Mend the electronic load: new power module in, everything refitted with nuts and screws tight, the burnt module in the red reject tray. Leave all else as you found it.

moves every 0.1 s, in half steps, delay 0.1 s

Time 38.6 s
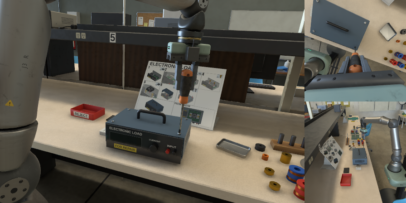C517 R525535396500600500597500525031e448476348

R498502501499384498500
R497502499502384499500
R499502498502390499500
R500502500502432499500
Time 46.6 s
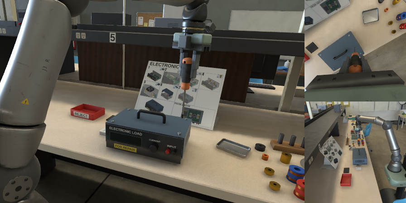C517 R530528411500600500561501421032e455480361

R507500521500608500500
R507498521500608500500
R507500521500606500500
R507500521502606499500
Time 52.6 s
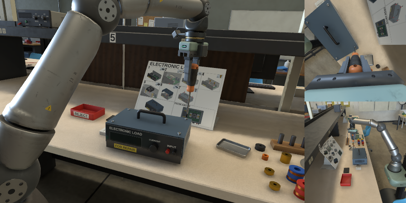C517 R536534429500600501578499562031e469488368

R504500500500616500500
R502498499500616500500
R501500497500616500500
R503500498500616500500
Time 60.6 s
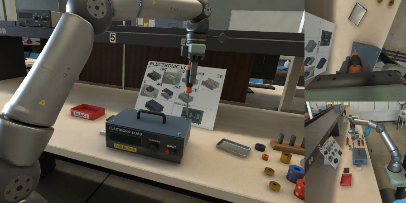C517 R537535427500600500508500400031e464488375

R502506503499382498500
R500504504499380498500
R500504504500382500500
R499504503500382500500
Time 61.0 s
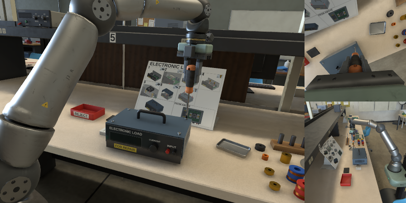C517 R537535428500600500583500444031e466488373

R499504503502380499500
R499504503502380499500
R497504502500382500500
R497506502501382497500
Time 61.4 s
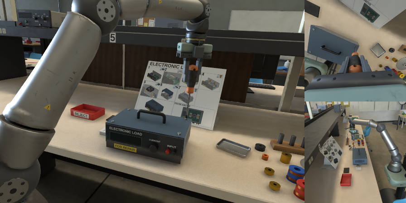C517 R536535428500600500596500529031e469488370

R497504499502382499500
R500504500501382502500
R498504501500380500500
R497504499500388500500
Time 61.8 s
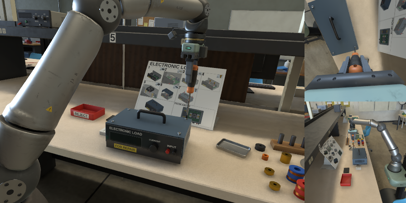C517 R536535428500600500538500592031e470488367

R499504498500430500500
R500504500
hold
hold
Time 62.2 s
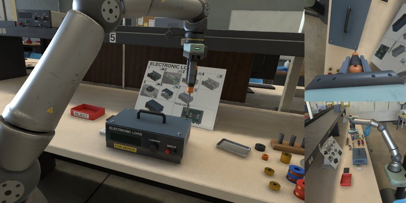C517 R536535428501600500498500600031e471487366

R500496500501498502500
R501490502501506502500
R501490502500548500500
R501496502500594500500
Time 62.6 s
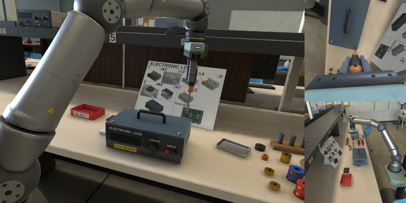C517 R536534428500600500504500600031e471488366

R501498502500614500500
R503498501500616500500
R504500503500616500500
R504500500500616500500
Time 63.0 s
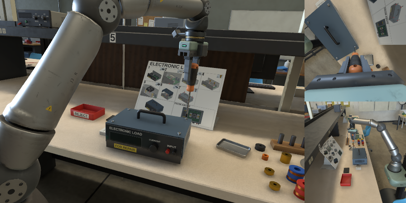C517 R536534429500600500578500563031e470488368

R503500501500616500500
R503498498500616500500
R503500498500616500500
R503500496500618500500
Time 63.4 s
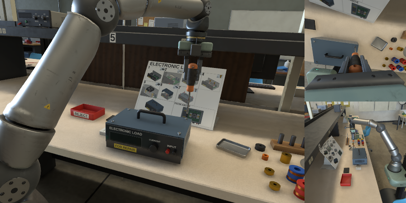C517 R537534428500600500598500480031e468488371

R501500497500618500500
R501500497500616500500
R501500497501616502500
R498498497501616502500e485500515
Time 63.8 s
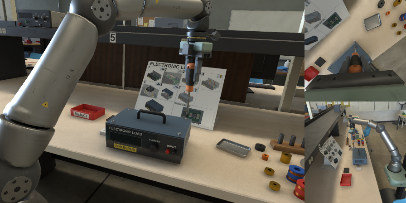C517 R537534428500600500546500411031e466489373

R498500497500618500500
R496500497500616500500
R498500497500616500500
R499500498500618500500
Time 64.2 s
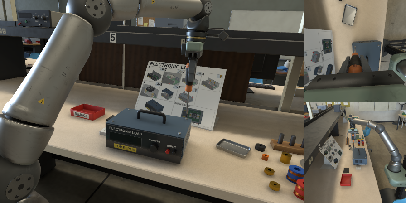C517 R537534427500600500460500408031e463489376

R497500499500616500500
R497500499500616500500
R496498500500616500500
R497500502500608500500
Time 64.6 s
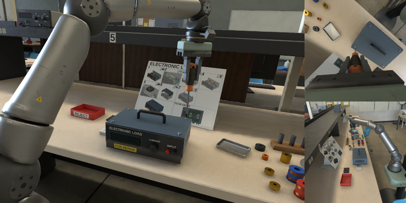C517 R536534427500600500404500474031e461489379

R498508501500568500500
R500514500500516500500
R502510499500454500500
R502504499500406500500
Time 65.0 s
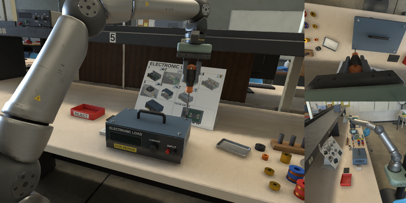C517 R536535427500600500400500508031e459490381

R503504498500386500500
R504504500498382501500
R503504501498382501500
R504504503500382500500
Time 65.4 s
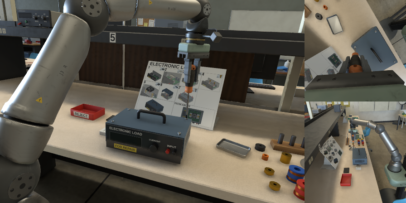C517 R536535427500600500428500430031e461489378

R503504501500382500500
R504504503500382500500
R502504503499382498500
R502504503499382498500
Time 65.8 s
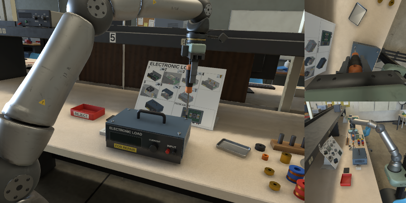C517 R537535427500600501508501400031e464488375

R502504503500382500500
R502504503500382500500
R499504503499382498500
R499504503499382498500
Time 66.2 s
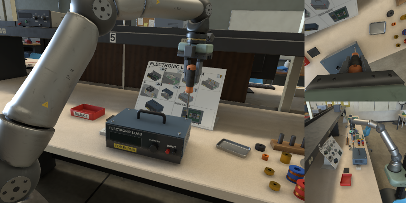C517 R537535428500600500583500444031e467488373

R499504503500382500500
R499504503500380500500
R497504502502380499500
R498504501502382499500
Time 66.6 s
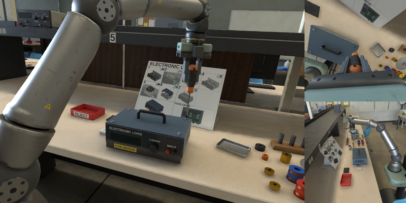C517 R536535429500600500596500529031e469488370

R498504501500382500500
R498504501500382500500
R497504499502382499500
R499504498503390501500
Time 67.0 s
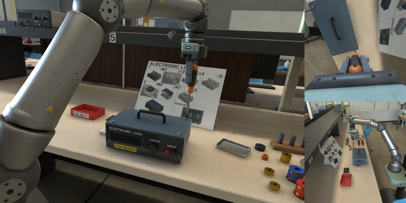C517 R536535428500600500538500592031e470488368

R500504500501430502500
R500504500500474500500
R498504501
hold
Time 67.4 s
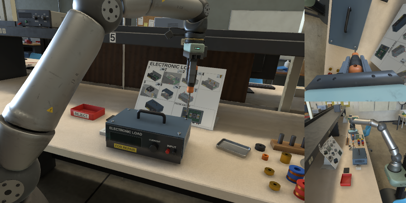C517 R535535428501600500497500600031e471487366

hold
R501496502
R501490502501508502500
R501490502501548502500
R501494502500592500500
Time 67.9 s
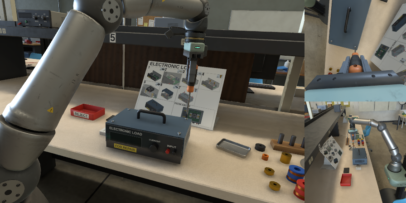C517 R536534428500600500500500600031e471487366

R502498503500614500500
R503500501500616500500
R504500500500616500500
R503500501500616500500
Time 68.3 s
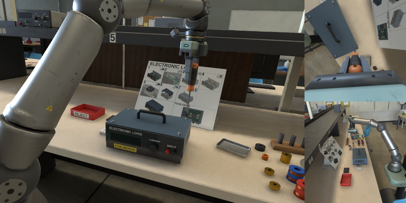C517 R536533429500600500570500571031e470488368

R503500501500616500500
R503500498500616500500
R503500496500616500500
R503498496500616500500
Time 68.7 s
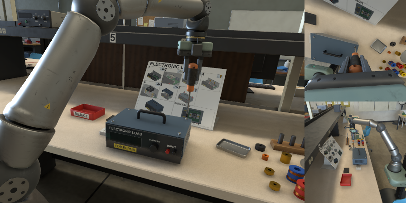C517 R537534429500600500600500490031e468488371

R501498497501618502500
R501500497501618502500
R501500497500616500500
R499500498500616500500
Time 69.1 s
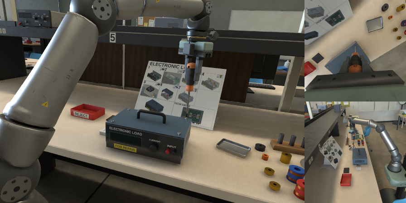C517 R537533428500600500555500416031e466488373

R498500497500616500500e484504516
R498500497500616500500
R497500499500616500500
R498500497501618502500
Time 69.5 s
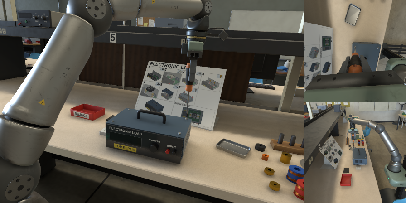C517 R537533427500600500470500404031e463489376

R496500497501618502500
R496500500500616500500
R497500502500616500500
R498500501500608500500
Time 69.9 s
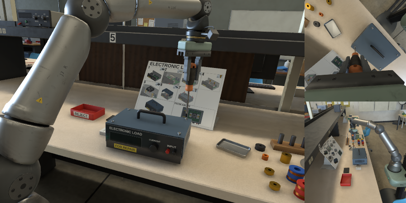C517 R536534427500600500407500463031e461489379

R498508501500568500500
R500514500500516500500
R502510499500454500500
R503504498500406500500
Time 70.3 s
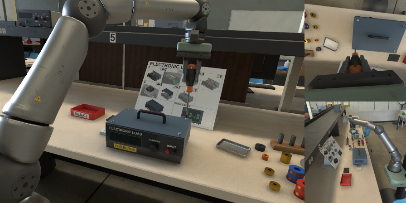C517 R536535427501600500401501513031e459490381

R503504498500386500500
R504504500498382501500
R503504501498380501500
R503504501499380498500
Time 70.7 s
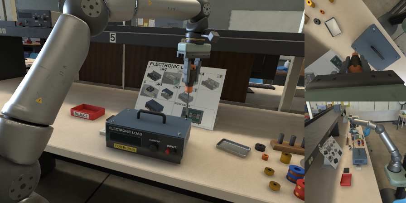C517 R536535427500600501420501439031e461489378

R503504501500382500500
R504504503498382501500
R504504503497380499500
R502504503499382498500
